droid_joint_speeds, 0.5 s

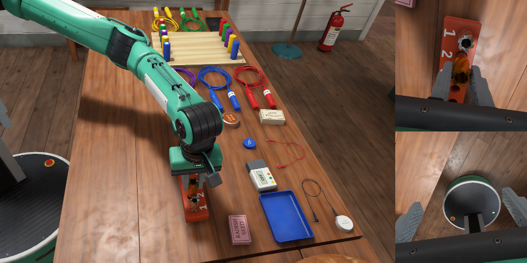R joints 109 16 -90 87 -72 96 -108, 578 3 337, 0 0 -100, 0 -100 0, 110. L joints 70 28 -58 54 63 -96 -18, 773 321 87, 0 0 -100, -61 -79 0, 24. Torso joints 615. Camera 1003 20 658, -43 55 -71, 74 67 8

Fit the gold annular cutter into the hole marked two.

[0.00, 0.00, 0.00, 0.00, 0.00, 0.00, 0.00, 0.00, -0.04, 0.00, 0.00, -0.01, -0.02, 0.05, 0.00, 1.00, 0.000]
